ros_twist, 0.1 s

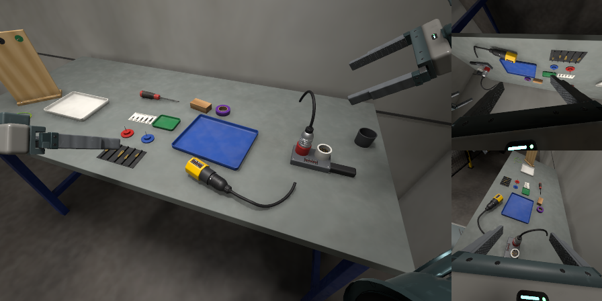R 498 -511 1128, 57 49 -66, 76 -62 19, 128. L 577 126 1047, 40 -67 -63, 64 70 -33, 128. Camera 131 -30 1385, 67 -25 -70, -34 -94 0

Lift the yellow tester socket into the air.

right_twist: {linear: {x: -0.001, y: 0.000, z: 0.000}, angular: {x: 0.00, y: 0.00, z: 0.00}}
right_gripper: {position: 0.128}
left_twist: {linear: {x: 0.010, y: -0.059, z: -0.027}, angular: {x: 0.20, y: 0.30, z: 0.35}}
left_gripper: {position: 0.128}
